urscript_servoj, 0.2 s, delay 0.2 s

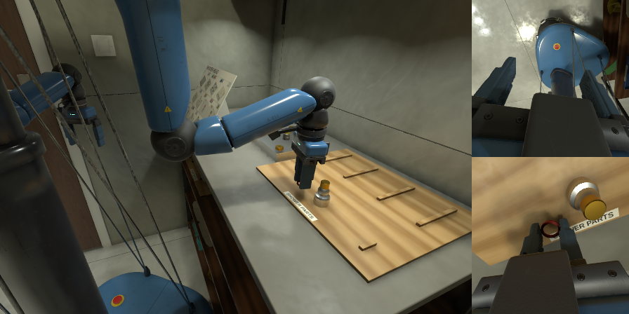R joints 59 -5 116 0 -111 5, 247 -487 48, 0 0 -100, -89 -45 0, 27. L joints 15 -30 135 0 -105 -1, 242 260 46, 0 0 -100, 25 -97 0, 94. Torso joints 743. Base. Camera -293 -485 377, 84 29 -46, 33 -94 1
servoj([1.0219, -0.0796, 2.0177, 0.0039, -1.9360, 0.0862]) # right
rq_move(182) # right
servoj([0.2652, -0.5183, 2.3488, -0.0024, -1.8330, -0.0162]) # left
rq_move(0) # left
set_torso([0.743])
set_base([0.000, 0.000, 0.0000])

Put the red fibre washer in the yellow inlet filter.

servoj([0.8393, -0.0221, 2.1000, 0.0034, -1.9921, 0.2195]) # right
rq_move(189) # right
servoj([0.2626, -0.5171, 2.3482, -0.0028, -1.8340, -0.0138]) # left
set_base([0.000, 0.000, 0.0002])
